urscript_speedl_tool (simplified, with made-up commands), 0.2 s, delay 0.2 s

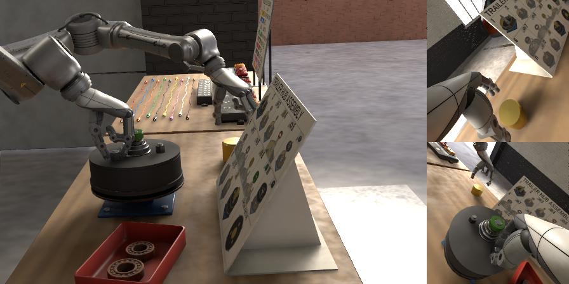R -224 348 1066, -1 100 -1, 96 1 28, 8, tips 16 34 135, 16 69 135, 7 47 80, -11 44 71. L 39 384 1378, -1 100 0, -87 -1 49, 88, tips 10 1 134, 26 -103 135, 7 -103 136, -11 -43 71. Base. Camera 487, -1 30 95, 100 4 0

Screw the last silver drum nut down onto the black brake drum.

right: speedl(in_tool([-0.002, 0.000, -0.003, -0.05, -0.02, 0.28]), a=5)
right: rq_move(255)
right: set_thumb([0.005, 0.031, 0.001])
right: set_index([0.005, -0.005, -0.008])
right: set_middle([0.000, 0.000, 0.000])
right: set_ring([0.000, 0.000, 0.000])
left: speedl(in_tool([-0.002, 0.001, 0.001, 0.00, 0.00, 0.00]), a=5)
left: rq_move(37)
left: set_thumb([0.000, 0.000, 0.000])
left: set_index([0.000, 0.000, 0.000])
left: set_middle([0.000, 0.000, 0.000])
left: set_ring([0.000, 0.000, 0.000])
set_base([0.000, 0.000, 0.00])
